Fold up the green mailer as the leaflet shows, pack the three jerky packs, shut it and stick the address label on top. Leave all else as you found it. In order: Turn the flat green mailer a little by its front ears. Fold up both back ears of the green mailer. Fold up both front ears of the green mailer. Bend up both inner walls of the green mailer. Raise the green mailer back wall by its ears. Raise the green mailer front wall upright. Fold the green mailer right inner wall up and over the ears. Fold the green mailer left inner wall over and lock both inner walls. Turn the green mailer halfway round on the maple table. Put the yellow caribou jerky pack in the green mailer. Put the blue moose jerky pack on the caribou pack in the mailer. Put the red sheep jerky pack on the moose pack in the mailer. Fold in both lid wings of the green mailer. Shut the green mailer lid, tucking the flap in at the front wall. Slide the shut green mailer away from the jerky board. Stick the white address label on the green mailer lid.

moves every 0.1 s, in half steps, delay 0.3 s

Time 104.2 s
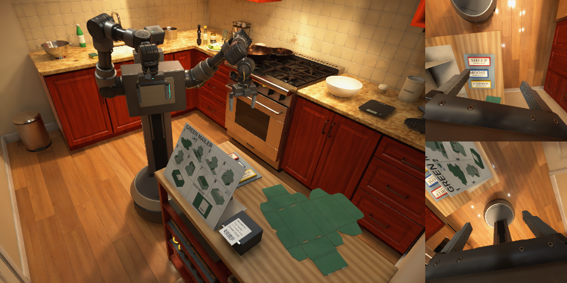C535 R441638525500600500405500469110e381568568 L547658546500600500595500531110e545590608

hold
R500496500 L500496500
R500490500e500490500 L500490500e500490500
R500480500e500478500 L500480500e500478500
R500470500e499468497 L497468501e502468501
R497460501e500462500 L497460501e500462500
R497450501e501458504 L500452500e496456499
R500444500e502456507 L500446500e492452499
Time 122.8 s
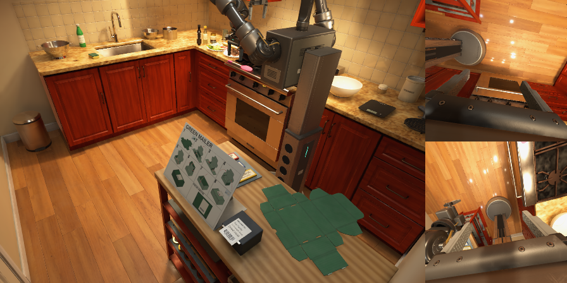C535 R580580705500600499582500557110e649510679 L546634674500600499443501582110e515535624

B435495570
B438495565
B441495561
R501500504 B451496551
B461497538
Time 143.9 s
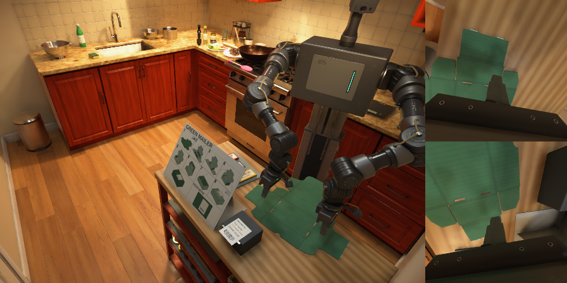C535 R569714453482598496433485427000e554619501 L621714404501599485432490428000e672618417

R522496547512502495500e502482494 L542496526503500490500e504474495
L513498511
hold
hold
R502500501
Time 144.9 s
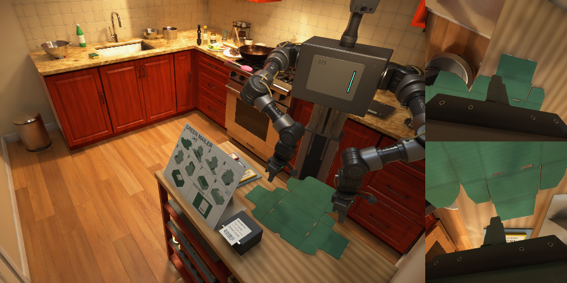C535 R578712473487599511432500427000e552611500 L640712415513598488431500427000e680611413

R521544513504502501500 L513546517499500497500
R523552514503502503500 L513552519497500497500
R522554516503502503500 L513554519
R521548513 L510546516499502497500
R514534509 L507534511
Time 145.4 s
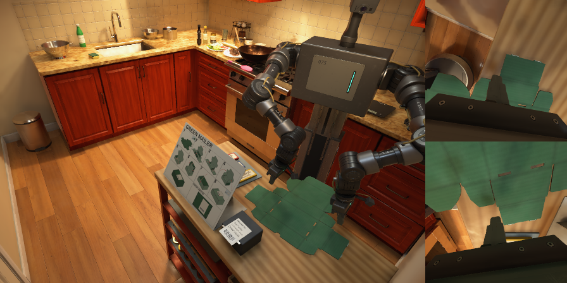C535 R581719474487598514431501428000e554615500 L642719418514598487431500427000e680615413

R505522504 L503522505
R501510498 L499512502
R503506497 L497506503
R506502496 L494504504
R506502494 L494504506
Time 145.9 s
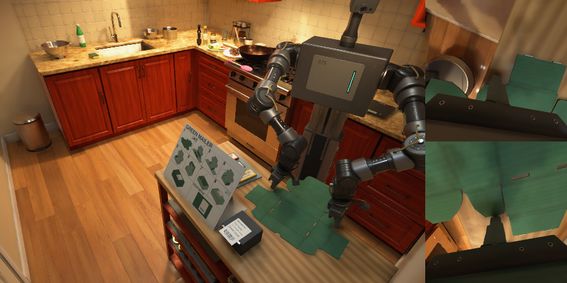C535 R585728477485598515431500428000e560624499 L643729421515598486431501428000e678623416

R506502494500500500500 L492504506
R506502494 L492504506
hold
hold
R503500497500500500500 L494500504500500500500
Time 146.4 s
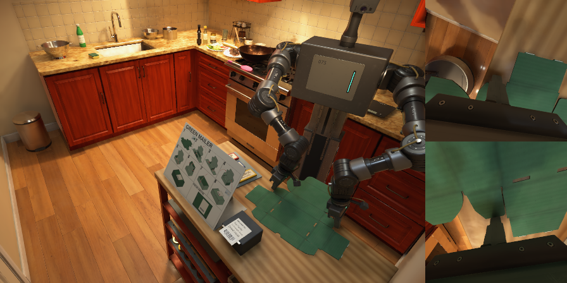C535 R586728476485598515431500428000e561624499 L643729421516598485431500428000e677623416

R503496499501500503500 L494496504498500499500
R503490497505500504500 L494492504497500497500
R503484497507500504500 L494486504495500496500
R506482496504500506500 L494482504494500494500
R506482496504500506500 L494482506496500494500
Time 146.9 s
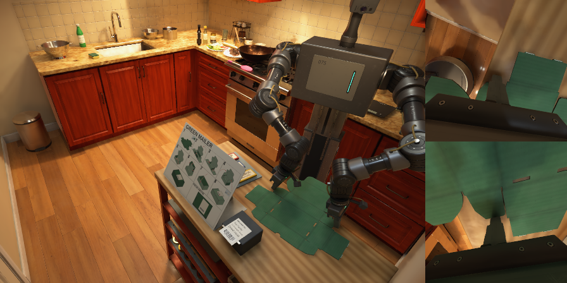C535 R586728476483597516431500428000e563625498 L642728421517597484431500428000e676624417

R506484496505500504500 L492484506497500497500
R506488494503500503500 L492488506497500497500
R506492494 L494492504
L494494504
hold
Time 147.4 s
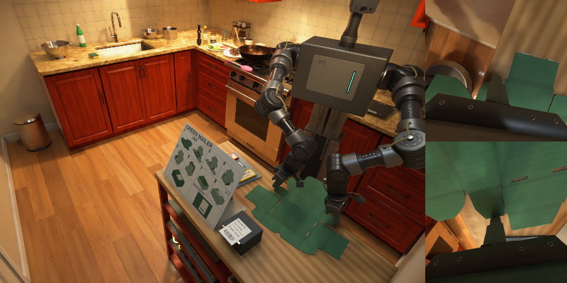C535 R586724475478595522430501428000e568623495 L642724422522595479431500428000e671622418

L494498504
hold
hold
R497500503496500494500 L501502496506500506500
R491504510490500491500 L509506490509500511500
R486512512489500488500 L513514487511500512500
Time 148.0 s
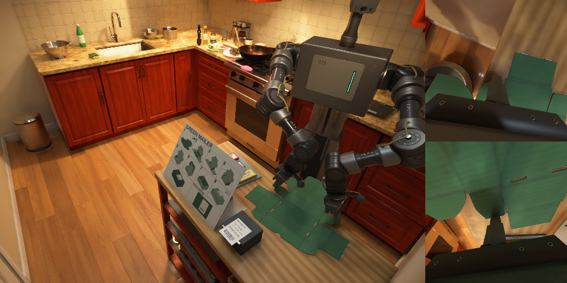C535 R586724475477595522431500428000e569622495 L642724422524595478431500428000e670622419

R488522511487500487500e450504526 L509520490511500512500e545502485
R494524506486500485500 L504522495514500515500e549502486
R499520502483500482500 L502520501517500518500
R505512497 L496514505513500513500
R508506494496500494500 L493506508
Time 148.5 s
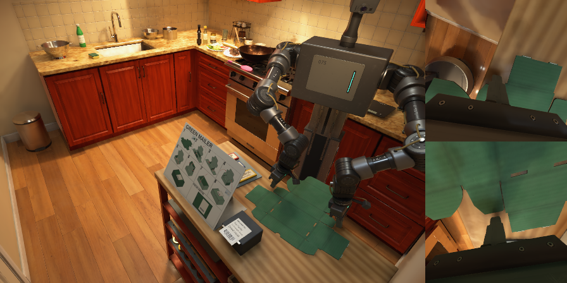C535 R584727477485598514431500428000e560623499 L644727420515598486431500428000e678622416

R511504491 L488504511501500503500
R509502490 L488504511
hold
hold
L494504504
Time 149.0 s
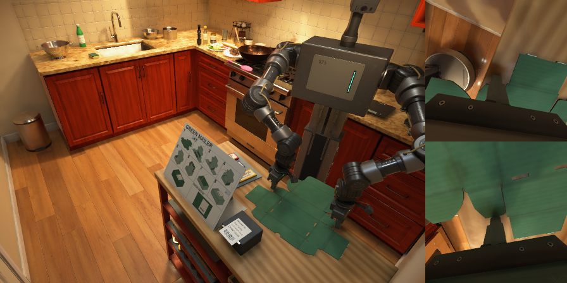C535 R586729476492599508431500428000e554624502 L643729421508599492431500427000e684623414

hold
L494502504
R501498496 L494500504
R501494496 L494496504
R503490497 L494490504
R505488497 L494486504
R505486497 L494484504
R506484496 L494484506
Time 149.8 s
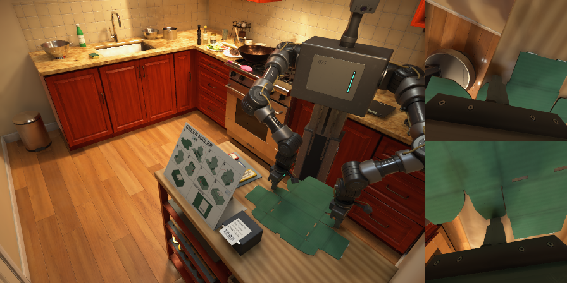C535 R586728476492599508431501428000e554624502 L643729421508599493431500428000e684623414

R506480494 L494482506
R509478492 L491480508
R509478490 L491478510
R511478491 L488478511
R514478488 L485478514
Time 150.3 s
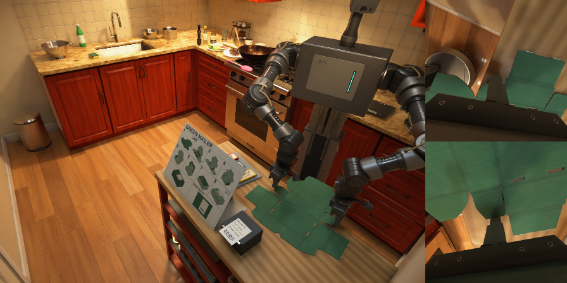C535 R586724475492599508431501428000e554622502 L642724422508599493431500428000e684621414

R516478484 L482478515
R518484483497500497500 L482484517501500503500
R518490483495500496500 L482490517503500503500
R521494480494500494500 L476494522508500507500
R528496473490500491500 L470496526510500509500
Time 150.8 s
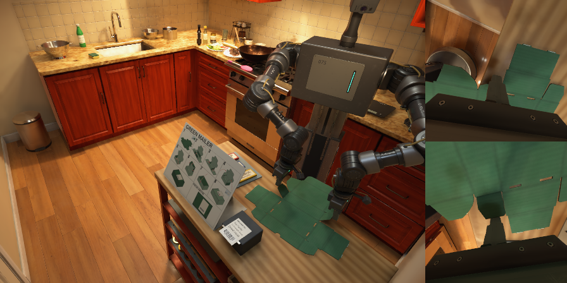C535 R590718472493599508431500428000e555618500 L639719425507599493431500428000e682617413

R530500472491500489500 L472498529510500509500
R528504473490500491500e504502499 L472502529510500509500e496504501
R528506473490500491500 L472508527510500509500
R525510475492500491500 L473512525508500509500
R524516478490500491500 L477516524509500511500
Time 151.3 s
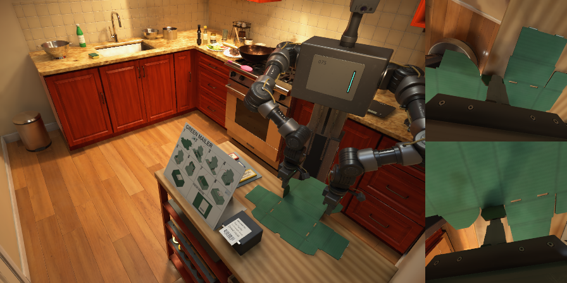C535 R596718466499600501431501428000e556618500 L633718431501600499431500428000e682618414

R521520480485500487500 L478520522512500514500
R518526483484500484500 L482526517514500515500
R515528486486500485500 L485528514514500515500
R510528489489500488500 L489526509511500512500
R506522494492500493500 L494522506508500507500
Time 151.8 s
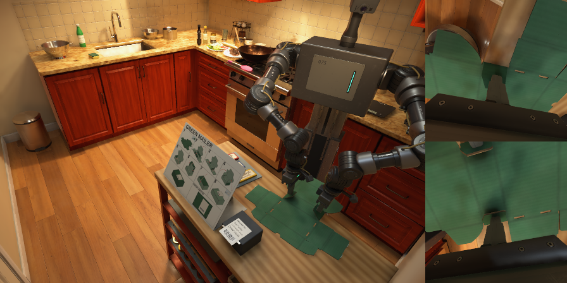C535 R602722460509599492431500428000e556622500 L626722437491599508431500428000e683622414

R503514497 L497514503
hold
R499494502502500501500 L503494499498500499500
R496482505505500504500 L506482496495500496500
R488470511513500513500 L513470487487500487500
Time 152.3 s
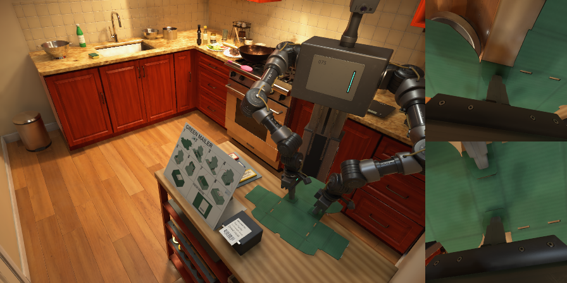C535 R604727458516598485431500428000e553628504 L624727439484597516431501428000e686628415

R481462519517500518500 L519462481483500482500
R470464526517500518500 L528464473483500482500
R462472532515500518500e507464485 L532472466482500484500e483464494
R448478531507500523500e501466490 L533480452481500487500e494468494
R434480523498500531500 L524482434477500493500e500470494
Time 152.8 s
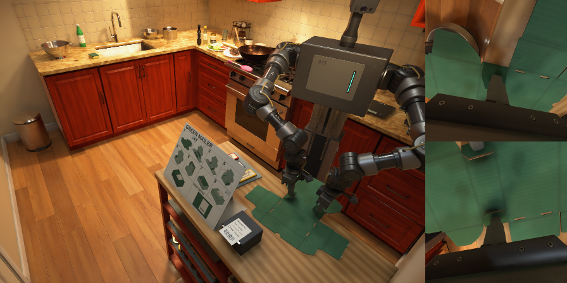C535 R601720461507600493431500428000e555623501 L627721436493599507431500428000e684623414

R411482496491498535500 L499482411476500496500
R394482465488496536500 L470482393477502499500
R385484446487496534500 L450484383479502501500
R385484439486496531500 L442486382480502502500
R402486447487498527500e504484495 L448488401482502503500
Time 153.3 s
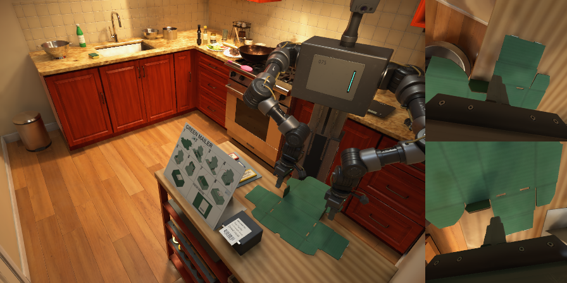C535 R581715463480598492434481428000e555613499 L630715416500599487431490429000e680614413

R423488458489498522500 L460488424484502503500
R460492474492498512500 L478492459
R486496491 L492496485
hold
hold
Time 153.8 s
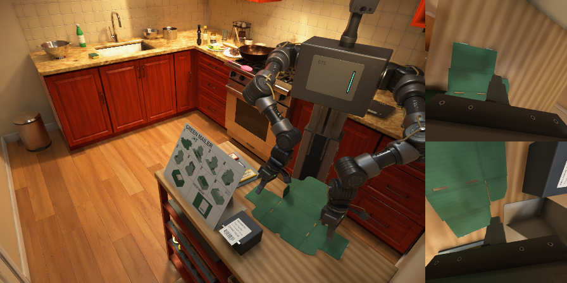C535 R559712451461590482441461429000e555610498 L619712393498596474430480432000e672613415

hold
L500500500
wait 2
R496514494502500501500 L495514496
R492530487 L488530492499500497500e474516515
R488546479501500503500e520548498 L481546487497500497500e458528524
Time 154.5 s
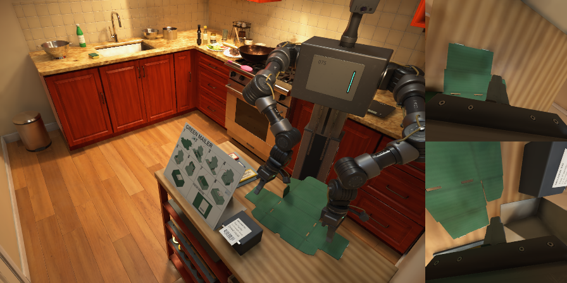C535 R559711451461590482442460429000e555610499 L619712393498596473430479432000e672613415

R485550476503500505500e525558502 L478550484497500497500
R486554479e527562502 L478552484497500497500
R487546481501500503500e527552502 L481544487
R494534487e520538502 L487534494
R499520496 L495522496
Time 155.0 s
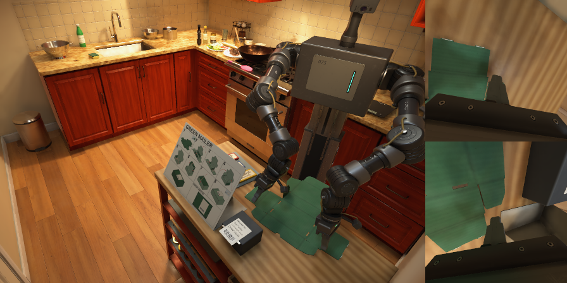C535 R556721447459590484442461428000e559619498 L615722390500596472430480432000e665618420

R503510499 L499512502
R503506499 L499506504
R506504496 L496502505
R506504494 L494502506
R509504492 L494502506500502500500
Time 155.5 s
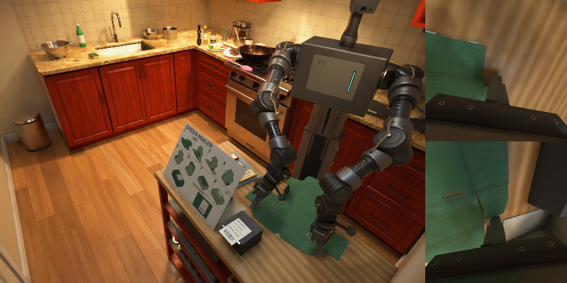C535 R555728445458589484443461428000e563627499 L613728389500596471429480432000e659625425

L494502504
R506504494
hold
hold
R506500494500498500500 L496500501501500498500
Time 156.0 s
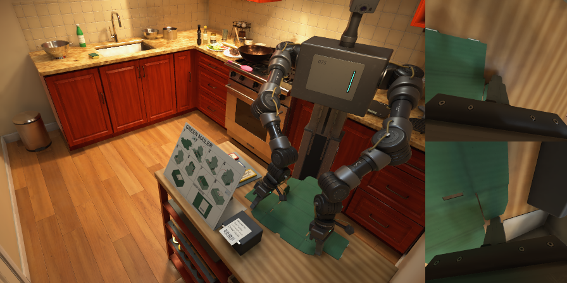C535 R555728444457589485443460428000e565628498 L612728390500596470429479433000e659625425

R506496494502498501500 L496496501499500497500
R506492494503500503500 L495490503497500497500
R506486494504500506500 L494484504495500496500
R508482496504500506500e519502494 L494482506494500494500
R508482494505498504500e516504495 L493482508494500494500
R508486496505498504500 L493486508495500496500
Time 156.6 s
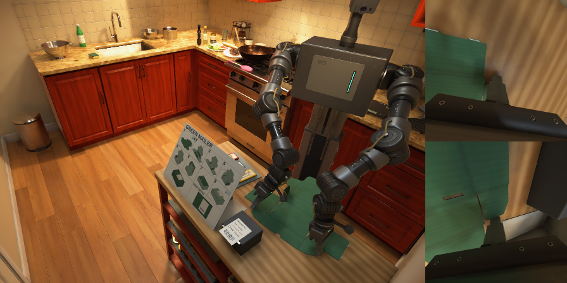C535 R555727444456589487444461427000e567628497 L612727389503595469429480433000e657625426

R506488494 L494488506497502497500
R506492494 L494492504
R506494494500500500500 L494496504
hold
hold
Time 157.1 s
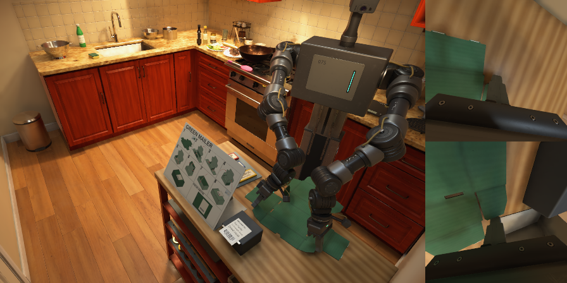C535 R556723443451587491446462425000e572628496 L612724390508593464428480434000e654623427

hold
hold
hold
hold
R497500501
hold
